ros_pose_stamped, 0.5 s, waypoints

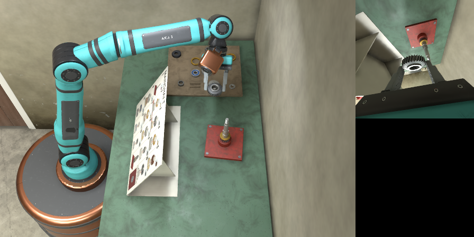R 713 30 232, -5 -62 -79, 100 -8 1, 57. Base. Camera 653 -892 1399, -5 55 -83, 100 4 -4
pose: {position: {x: 0.7126, y: 0.0303, z: 0.2321}, orientation: {x: 0.697, y: 0.639, z: -0.239, w: 0.223}}
gripper: {position: 0.0571}
base: {forward: 0.0000, left: 0.0000, turn_left: 0.000}

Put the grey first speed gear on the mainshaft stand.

pose: {position: {x: 0.7503, y: -0.0594, z: 0.2374}, orientation: {x: 0.775, y: 0.539, z: -0.269, w: 0.189}}
gripper: {position: 0.0470}
base: {forward: -0.0001, left: 0.0000, turn_left: 0.000}
